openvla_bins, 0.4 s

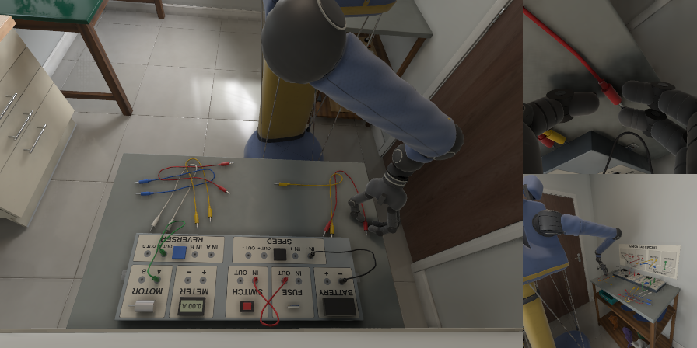R 337 161 842, -18 78 60, 77 49 -41, 21, tips 0 -22 159, 15 21 161, -15 20 160. Base. Camera 793, 8 -51 -86

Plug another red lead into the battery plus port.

126 134 133 128 128 128 35 128 128 128 128 128 128 128 128 128 128 128 128
